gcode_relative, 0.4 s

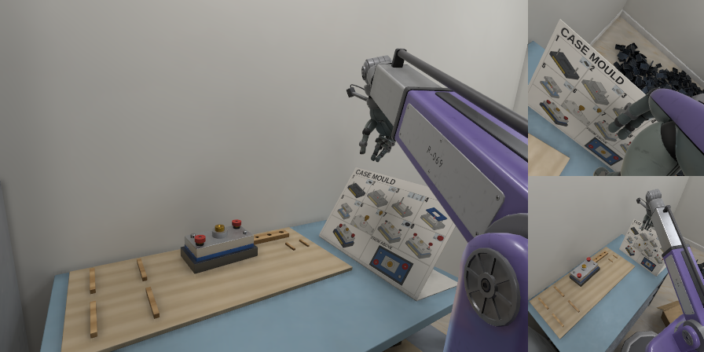R 674 -226 356, -7 37 -93, 18 -91 -38, 44, tips 15 18 122, 23 77 123, 7 77 123, -8 31 78, -18 32 70. Base. Camera -63 308 473, 94 -27 -23, -27 -96 4

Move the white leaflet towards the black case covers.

G91 G1 X10.6 Y-88.0 Z5.4 A3.8 B1.0 C0.2 S43.5
